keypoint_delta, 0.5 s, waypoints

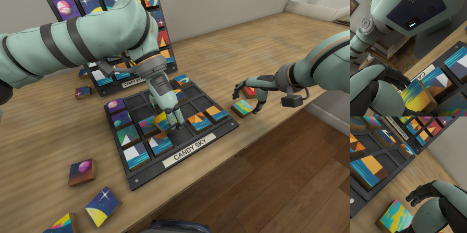R 211 295 276, 0 100 0, -50 0 86, 61, tips 12 2 105, 18 76 105, 4 76 105. L -29 261 190, 0 100 -1, -64 0 77, 45, tips 12 -10 105, 18 -67 106, 3 -67 105. Base. Head 4 32. Camera 332, -2 79 61, 100 3 0

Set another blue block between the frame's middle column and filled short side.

R499499500504500495501501504t500500500i500500500m500500500 L536524490517499497485499508t502483498i500511499m500506499 B500500500 E500499
